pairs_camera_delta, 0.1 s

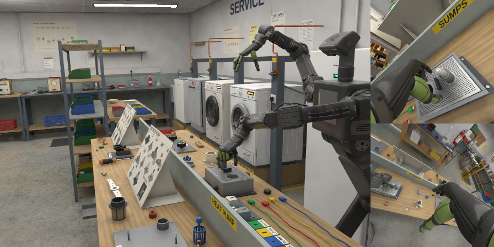R 328 -285 1680, 3 98 20, -100 5 -8, 96, tips 15 -12 123, 21 106 124, 4 106 125, -13 107 122, -28 104 102. L 199 194 1505, 4 98 19, 96 -10 28, 47, tips 15 -4 124, 15 -88 125, 6 -44 74, -10 -41 63, -22 -40 58. Base. Camera 600, -3 -98 -20

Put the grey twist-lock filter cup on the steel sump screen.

R: position x=+0 y=+0 z=+0 | L: position x=-3 y=-54 z=-12 rotation rx=+0.0 ry=+0.0 rz=+0.0 grip=+1 thumb thumb_x=+0 thumb_y=+0 thumb_z=+0 index index_x=+0 index_y=-2 index_z=+0 middle middle_x=+0 middle_y=+0 middle_z=+0 ring ring_x=+0 ring_y=+0 ring_z=+1 little little_x=+0 little_y=+0 little_z=+0 | base forward=+0 left=+0 turn_left=+0.0
